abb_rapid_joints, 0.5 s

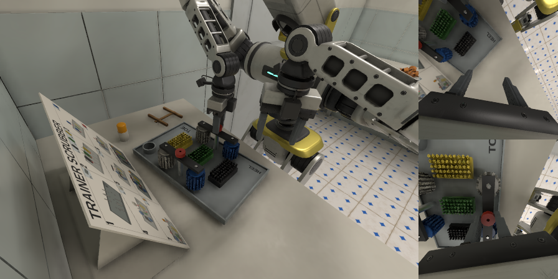R joints 138 18 -125 134 -61 51 154, 265 -70 114, 0 0 -100, -89 -45 0, 29. L joints 106 47 -73 131 -62 104 -48, 280 150 222, 0 0 -100, -68 73 0, 68. Torso joints 356. Base. Camera 665 355 511, -51 -60 -61, -79 61 7
T_ROB_R: MoveAbsJ [137.9,18.5,-124.8,133.9,-61.1,51.4,153.6], vmax, fine, tool0;
T_ROB_R: g_MoveTo 28.7;
T_ROB_L: MoveAbsJ [105.7,47.2,-72.9,130.9,-62.5,103.5,-48.3], vmax, fine, tool0;
T_ROB_L: g_MoveTo 68.1;
Set_torso [355.8];
Set_base [0.0,0.0,0.0];

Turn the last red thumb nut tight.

T_ROB_R: MoveAbsJ [133.9,20.7,-121.5,133.8,-64.6,55.3,133.0], vmax, fine, tool0;
T_ROB_R: g_MoveTo 43.7;
Set_base [-0.2,0.0,0.0];
